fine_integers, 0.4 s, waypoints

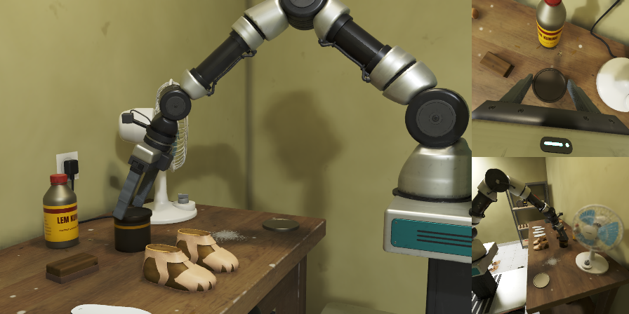R 671 143 977, 43 9 -90, 22 -98 1, 92. Camera -40 1036 1256, 43 -89 -14, -90 -44 0
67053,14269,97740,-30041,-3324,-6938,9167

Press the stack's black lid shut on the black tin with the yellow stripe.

67108,14302,97448,-30159,-3330,-6404,8148
